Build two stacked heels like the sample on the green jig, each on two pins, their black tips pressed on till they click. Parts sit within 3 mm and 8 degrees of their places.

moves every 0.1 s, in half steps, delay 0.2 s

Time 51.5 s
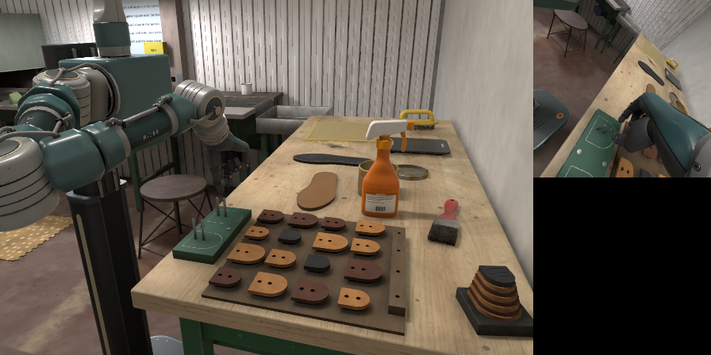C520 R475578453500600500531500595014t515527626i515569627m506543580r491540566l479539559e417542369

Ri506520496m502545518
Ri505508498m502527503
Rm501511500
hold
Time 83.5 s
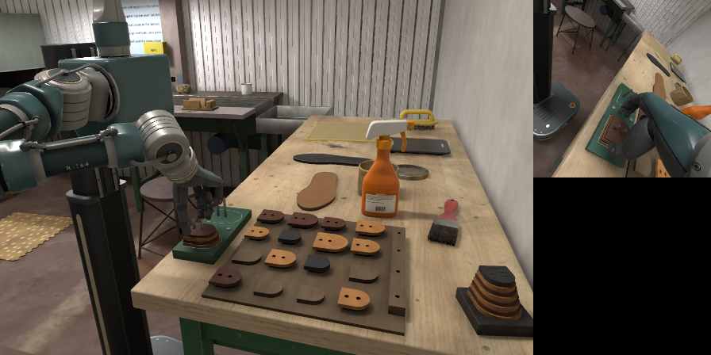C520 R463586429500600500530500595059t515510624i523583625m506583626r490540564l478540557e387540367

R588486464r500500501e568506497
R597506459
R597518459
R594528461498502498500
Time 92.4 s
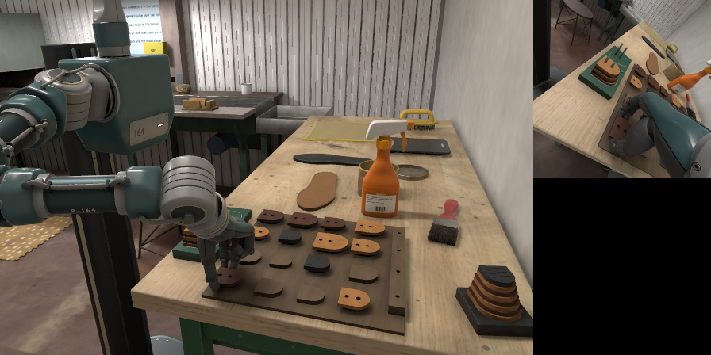C520 R479597397500600501531499595042t515518625i524575625m506575626r490540565l479539559e394543366

R498446504r500500497
R498432506l500500498
R491432521t501512498r499500497l500500498
R479442548
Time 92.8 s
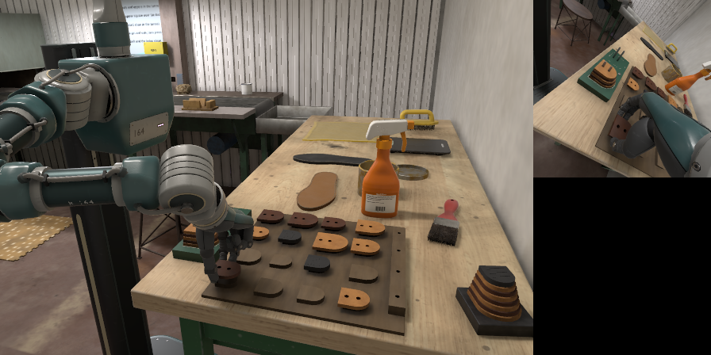C520 R479591397500600500531500595040t515519624i524574625m506574625r491540561l479539556e394542366

R465460575i499495499r500501497l500501498e478480500
R454480593e470480500
R449496604e474488502
R447502606r499501499l500501499
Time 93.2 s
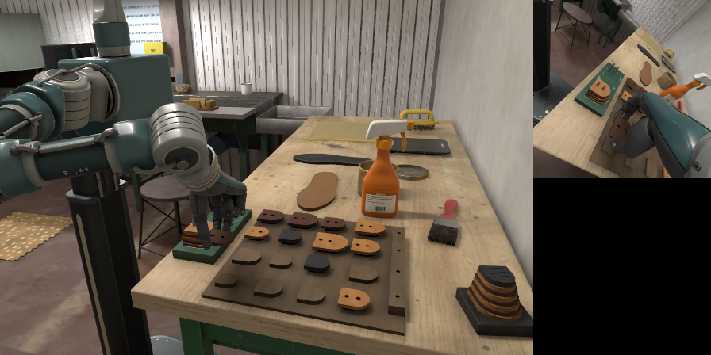C520 R475580405500600500531500595040t515519624i524574625m506574626r490540558l479539553e391538366

R456506593
R469514568
R481516541r500501499l500501499
R491512519
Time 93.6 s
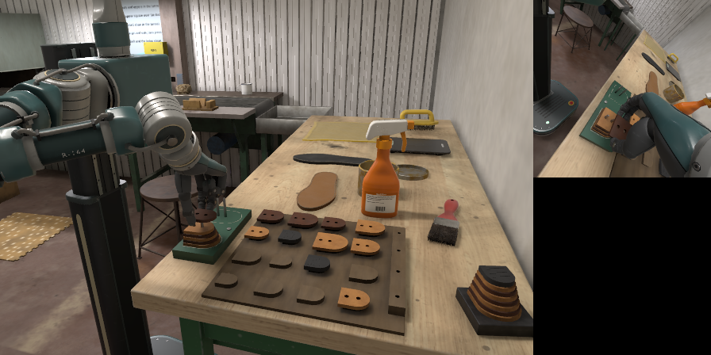C520 R465580424500600500531500595040t515519624i524574625m506574626r490541557l478541552e387537366

hold
hold
hold
R498502502
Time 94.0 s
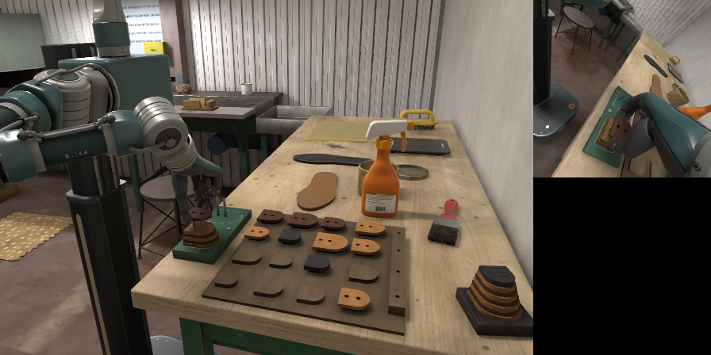C520 R463582429500600500531500595040t515519624i524574625m506574626r490542556l478542551e387538366

R498506500500498500500
R498510500
R498512502
R498516502
R498520502
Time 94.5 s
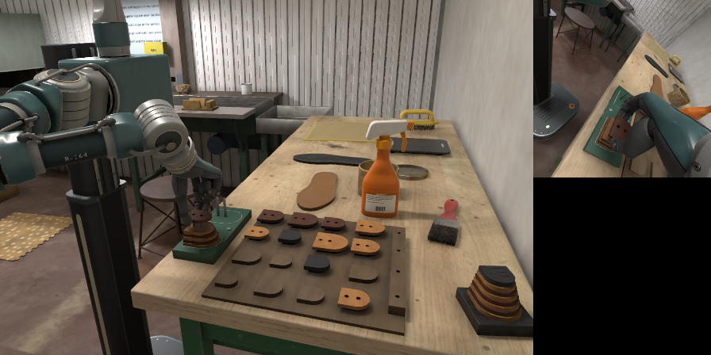C520 R463583429500600501530500595040t515519624i524574625m506574626r490542556l478542551e387538366

R498514502
hold
hold
Rt500509499i500496500m500495499r500501500
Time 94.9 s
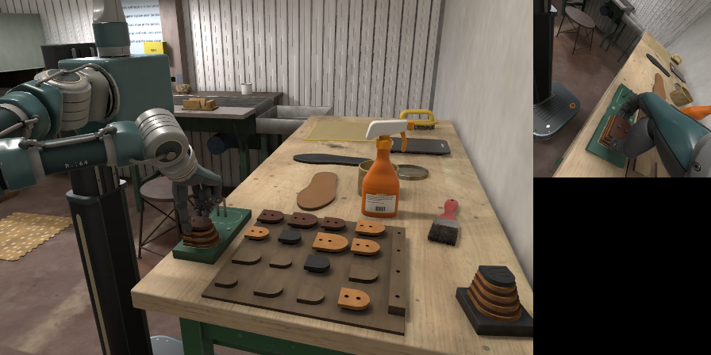C520 R462587429500600501530500595040t515519624i524574625m506574626r490542556l478542551e387539366

Rt500503500i500499500m500498500
Rt500499500i500501500m500501500r500499500
Rt500499500i500501500m500501500r500499500
Rt500498500i500502500m500502500
Rt500498500i500503500m500502500
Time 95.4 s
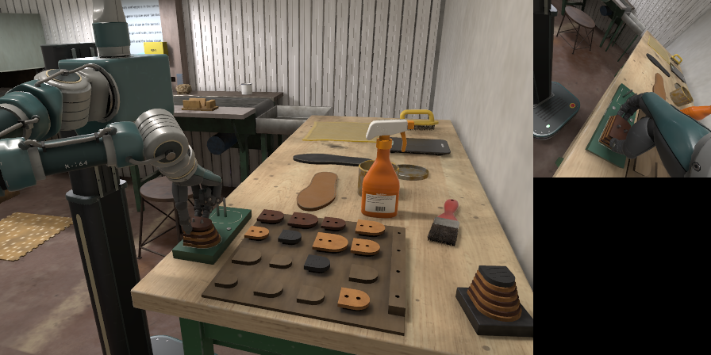C520 R462587429500600501530500595042t515517625i524575625m506575626r490543556l478542551e387539366

Rt500496500i500505500m500506500r500500501l500499501
Rr500498503
Rm500503499r500499506l501498505
Rr500499504l501499503
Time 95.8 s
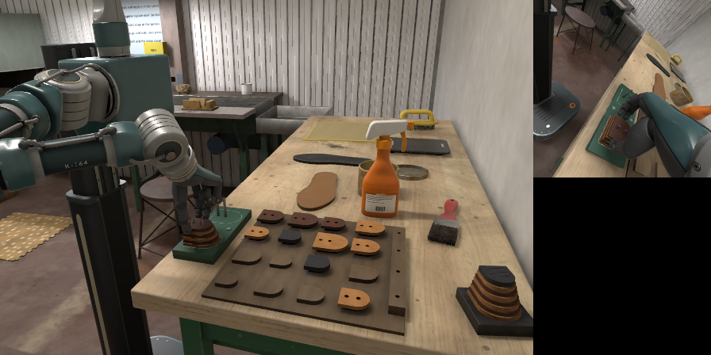C520 R462587429500600501530500595048t515515625i524578625m506578626r490542556l478542551e387539366

R500496502r500500503l501498504
R502478502r500500502l501499503
R508460497t500501500r500500505l500500504
R537462477t500505500i500498500m500498500r500500503
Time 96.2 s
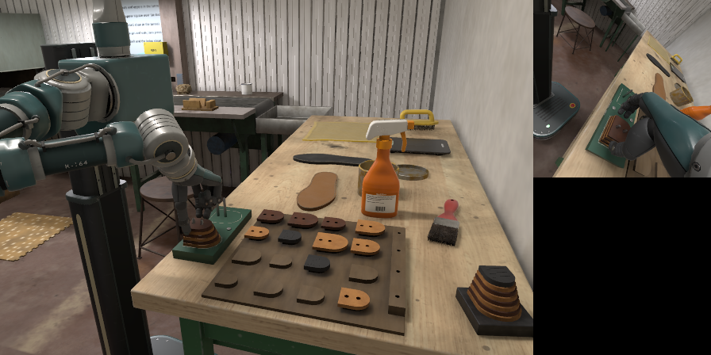C520 R462587429500600501530500595053t515513625i524581625m506581625r490540562l479539555e387539366

R567478455t500501500i500499500m500499500r500500502
R586492440
R590498436
R588500436e562506502
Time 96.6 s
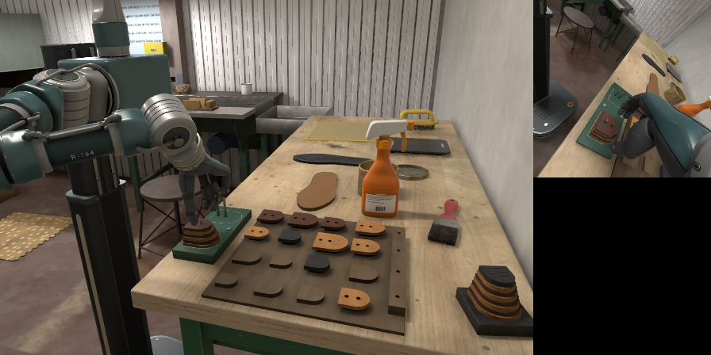C520 R469580424500600501530500595049t515515625i524580625m506580625r490540566l478539559e392539366

R588500438e571504505
R590504438e569504507
R590510438
R590514438
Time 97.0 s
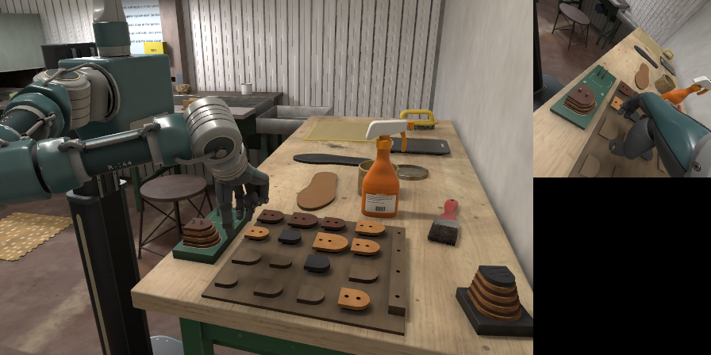C520 R487580411499600501530499595051t515514625i524580625m506580625r490540566l478539559e405541366

R588518438
R586522438
R586524438
R586524438e597494543
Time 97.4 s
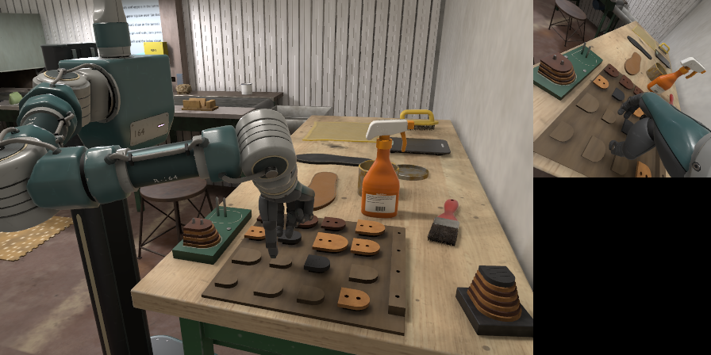C520 R506583398499600501530499595051t515514625i524580625m506580625r490540566l478539559e422543370

R582522442
R567518453496502498500
R548514469
R523504482
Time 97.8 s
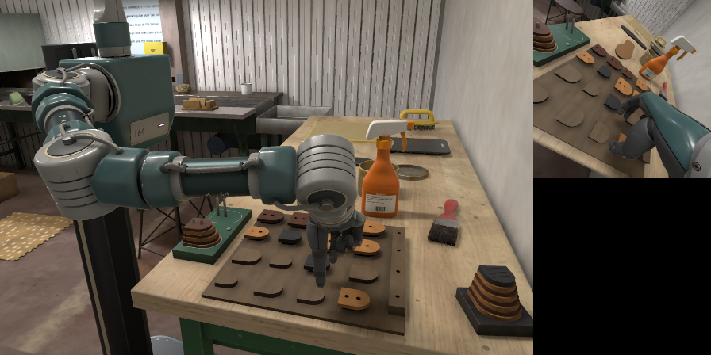C520 R524588385500600501530499595051t515514625i524580625m506580625r490540566l478539559e441542378

R506500496
hold
hold
R498500504500500500500
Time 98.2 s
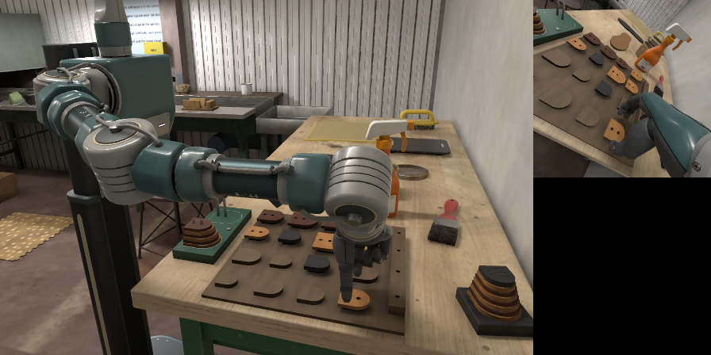C520 R530590380500600500531500595051t515514625i524580625m506580625r490540566l478539559e450541384

hold
R498498504
hold
hold
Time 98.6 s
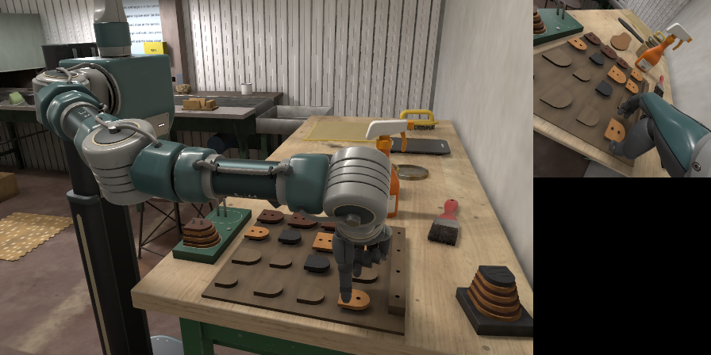C520 R530590380500600500531500595051t515514625i524580625m506580625r490540566l478539559e450541384

hold
R496498504
hold
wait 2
R498512506
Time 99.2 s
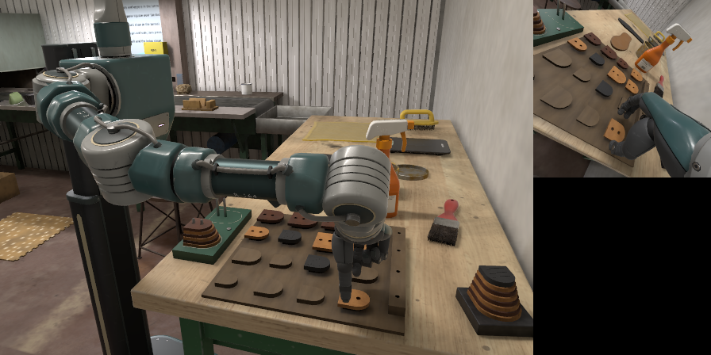C520 R530590380500600500531500595051t515514625i524580625m506580625r490540566l478539559e450541384

R498524506t500502500i500498500m500498500
R498532506t500504500
R498528504t500502500i500498500
R498518504t500504500i500495500m500495500
R498508504t500504500i500495500
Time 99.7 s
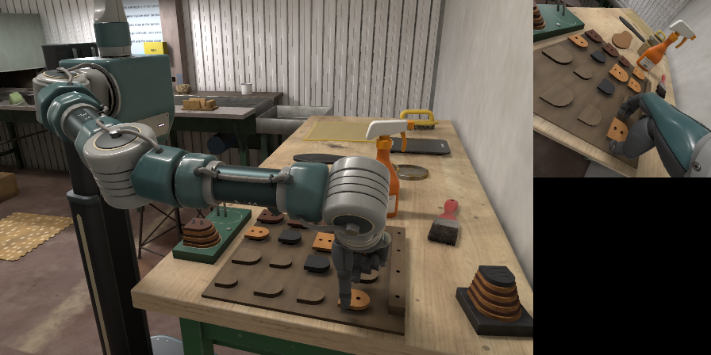C520 R530594381500600500531500595048t515516625i524578625m506579625r490540566l478539559e450543385

Rt500504500i500495500m500495500
Rt500501500i500499500m500499500
Rt500504499i500498500m500499500
Rt501509498i499496499m500497499r500500497l501500498
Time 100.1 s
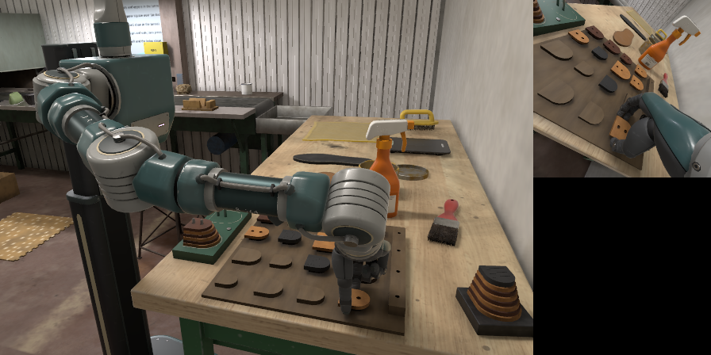C520 R530597381500600500531500595040t515519625i524573626m506574625r490540566l478539559e450544385

Rt501512498i499495499m500496499
R496488504t501510498r500500497l501500497
R494466504t501511498i500493499m500494499r500500497
R481452515r500500497l500500498
R458456533r500500497l500500498e441490456
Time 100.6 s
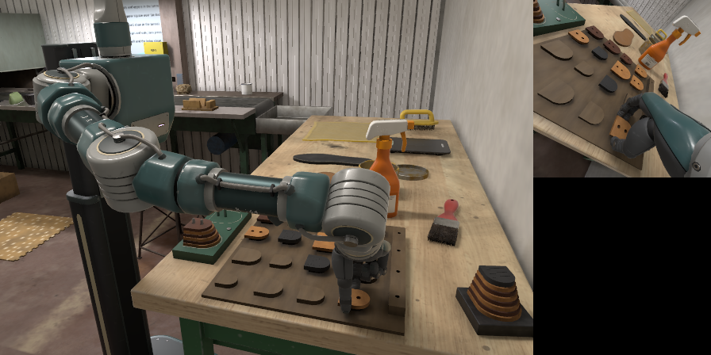C520 R530596381500600500531500595038t515521624i523573625m506574625r490540563l479539557e450544385

R437468546r500500497l500501498e418498448
R420474558
R412478566i499494499r500501498l500501498
R407482573
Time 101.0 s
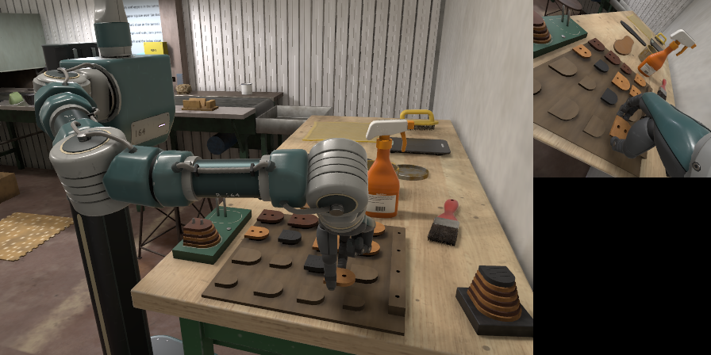C520 R523588386500600500531500595037t515521624i524573625m507573625r490540559l479540554e439542377

R407482573
R407482571r499501499l500501498e414492476
R409482569
R409482571
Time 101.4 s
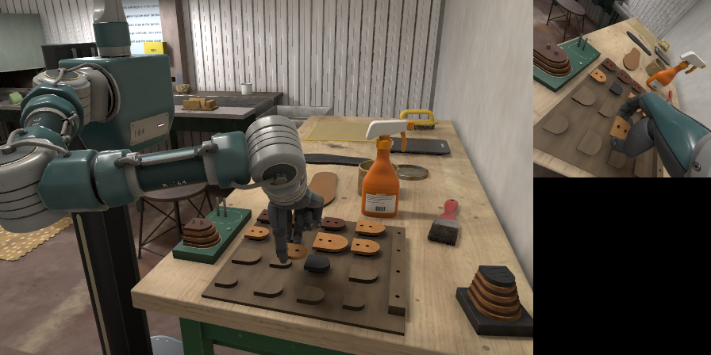C520 R505584399500600500531500595037t515521624i524573625m507573625r490541558l479541552e420543369

R407484571r500501499
R407484571
R407486571
R409492571
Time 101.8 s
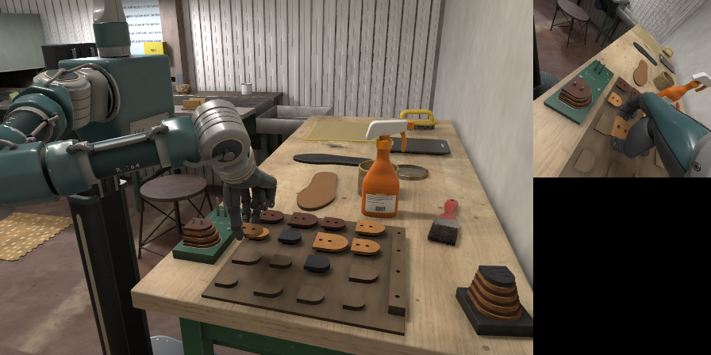C520 R486581412500600500531500595037t515521624i524573625m507573625r490542557l478542551e404541366

R414500564e434480501
R433512551
R456518535
R479514517
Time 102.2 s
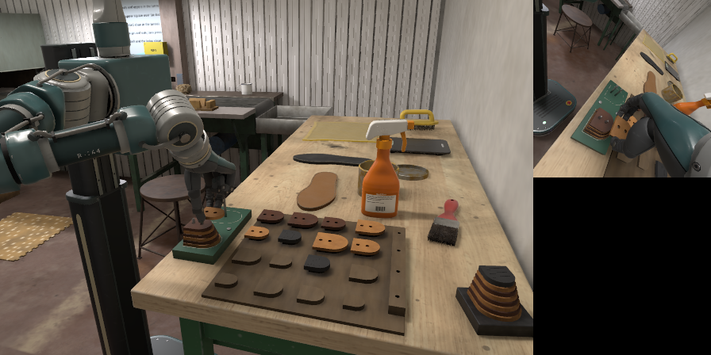C520 R468579425500600500531500595037t515521624i524573625m507573625r490542556l478542551e391538366

hold
hold
hold
hold
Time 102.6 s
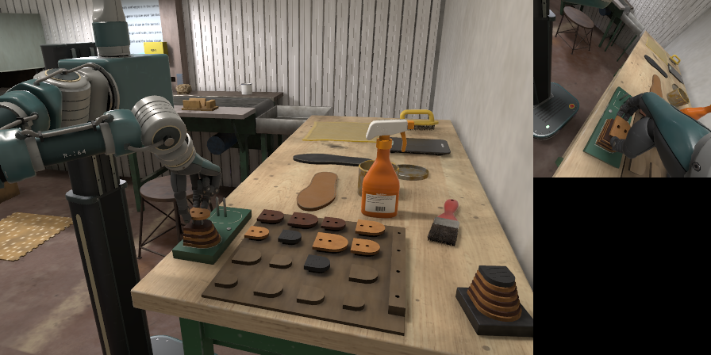C520 R462582429500600500531500595037t515521624i524573625m507573625r490542556l478542551e387538366

hold
R502500502
hold
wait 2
R498504502
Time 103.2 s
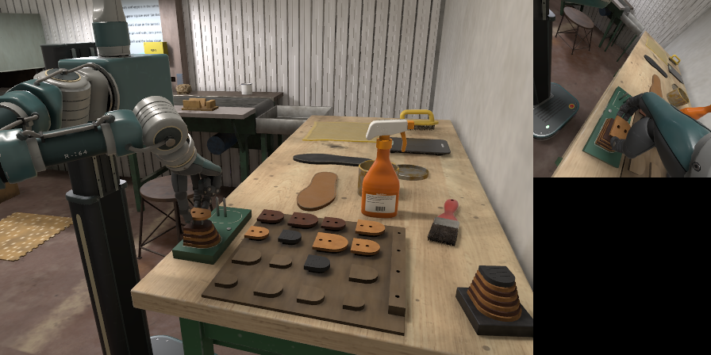C520 R463582429500600500531500595037t515521624i524573625m507573625r490542556l478542551e387538366

R498508500
R498512500
R498512502
R498512502
R498510502
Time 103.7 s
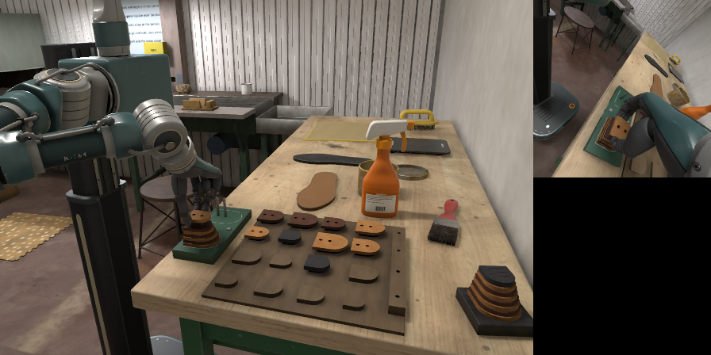C520 R462583429500600500531500595037t515521624i524573625m507573625r490542556l478542551e387538366

hold
hold
hold
R500500504t500505499i500497499m500497499
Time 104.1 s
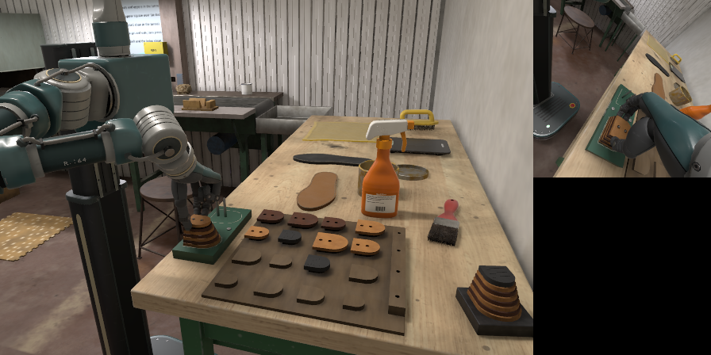C520 R462586429499600500531500595037t515521624i524573625m507573625r490542556l478542551e386538367

Rt500499500i500499500m500499500
Ri500501500m500501500
Rt500499500i500502500m500502500
Rt500499500i500503500m500503500
Rt500498500i500503500m500503500
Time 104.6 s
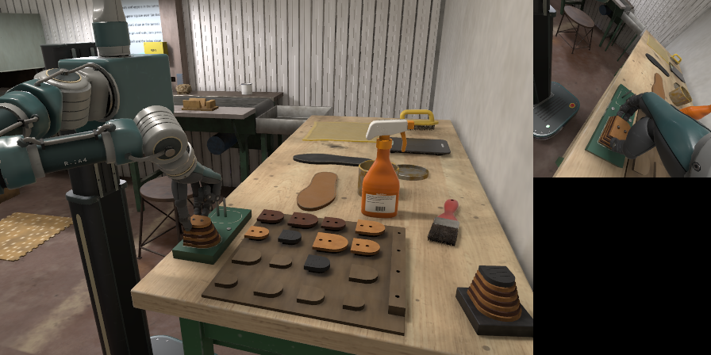C520 R462586429500600500531500595040t515518624i524573625m507573625r490542556l478542551e387538366

Rt500496500i500504500m500504500r500500503l500499503
Rr500499504
Rr500497504l501498506
Rr500499505l500499504
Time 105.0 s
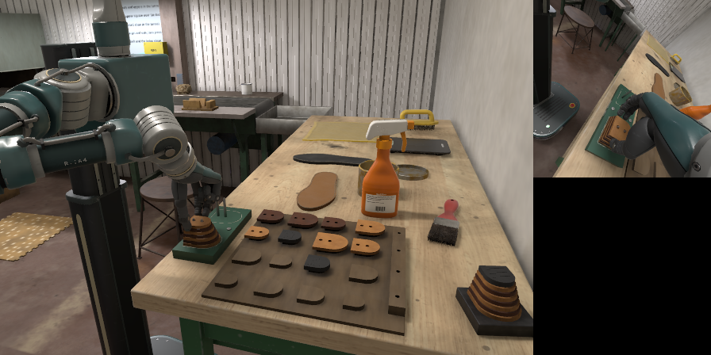C520 R462586429500600500531500595046t515516624i524577625m507577625r490542557l478541551e387538366

R502488502t500501500m500499500r500500504l500500503
R508470499i500499500r500501503l500500502
R531464490r500500502
R564476475r500500502
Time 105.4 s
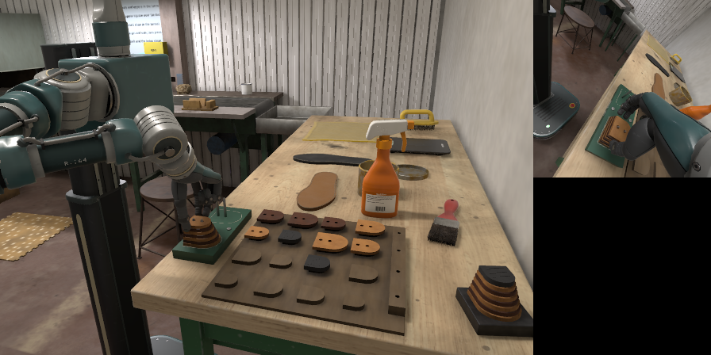C520 R462585429500600500531500595049t515515624i524579625m507579625r490540563l478540557e387538366

R594492463500502500500l501500501
R604500461r500500501
R602504461e579510505
R600508461
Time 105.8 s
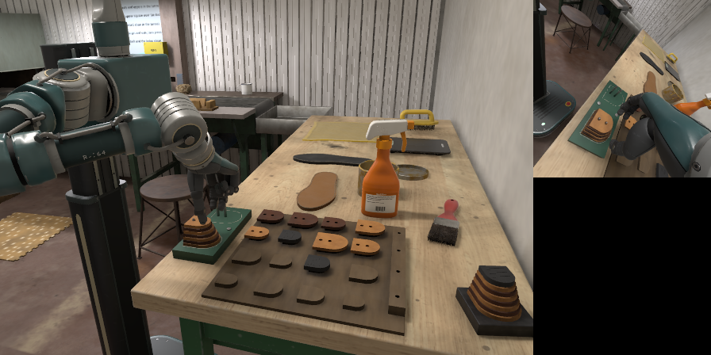C520 R474580424500600500531500595048t515515624i524578625m507578625r490541565l478540558e396540366

R599514459
R600524461l500499501
R598528461
R596530463
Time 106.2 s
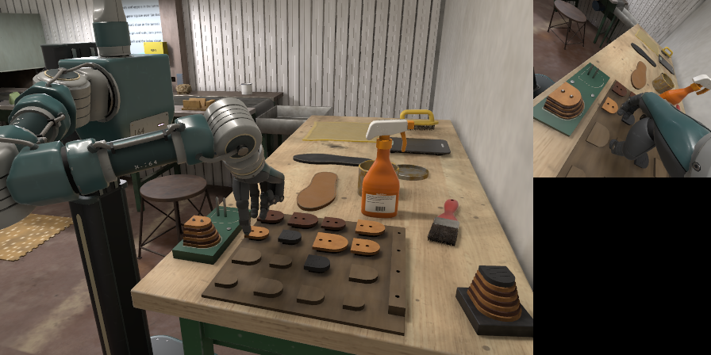C520 R495582416499600501531499595048t515515624i524578625m507578625r490540566l479540559e413543368

R584526466e572506527
R566520475e558500524
R539512485
R516504495
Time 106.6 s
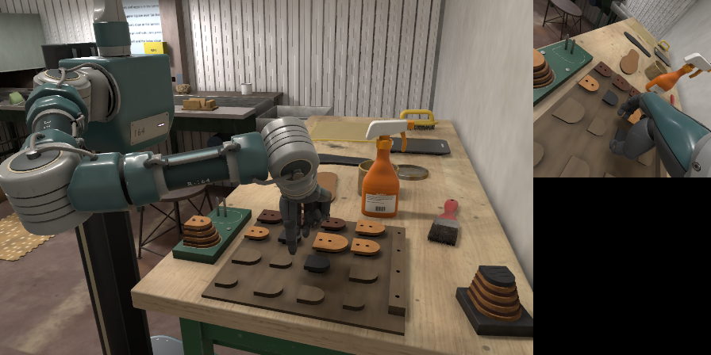C520 R514588408499600501531499595048t515515624i524578625m507578625r490540566l479539560e429546373

R502500500
hold
hold
R498512504
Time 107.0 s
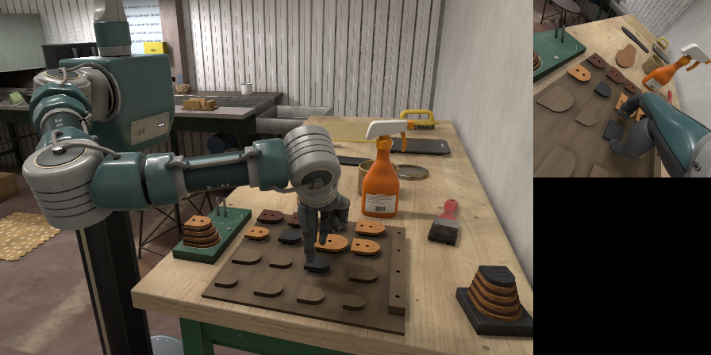C520 R519590406500600501531499595048t515515624i524578625m507578625r490540566l479539560e434545375

R496526504t500502500i500498500m500498500
R494534504t500504500l500500499
R496530502t500502500m500498500
R498520502t500504500i500495500m500495500
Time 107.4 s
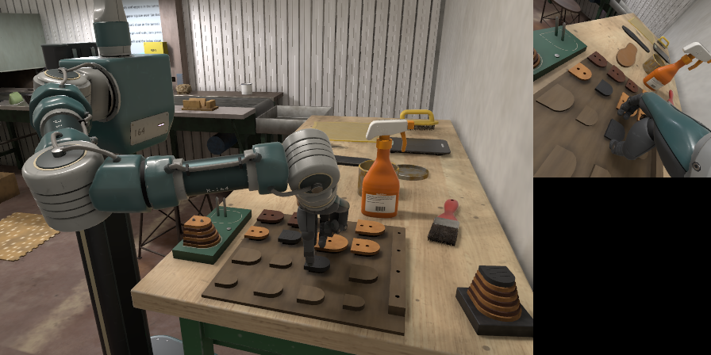C520 R519592406500600500531500595047t515516624i524578625m507578625r490540566l479539560e434547375

Rt500504500m500495500
Ri500495500m500495500l500500501
Rt500499500i500499500m500499500
Rt500504499i499499499m500498499l500501500
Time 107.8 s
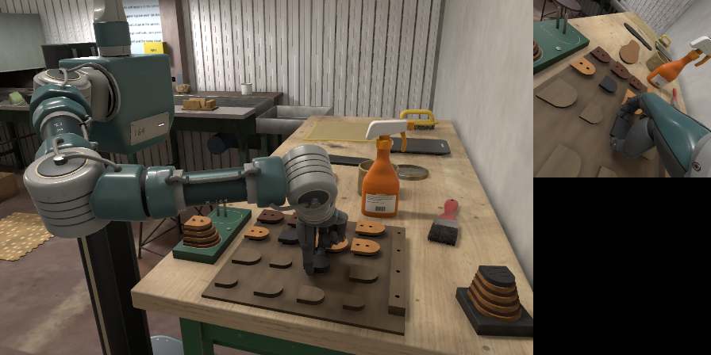C520 R519597406500600501531499595038t515520624i524573625m507573625r490540566l479539559e433549376

Rt501509499i499497500m499497499r500500497l501501498
Rt501512498i499495499m499496498
R498488502t501510498r500500497l501500497
R496466504t500511498i500493498m500494498r500500497
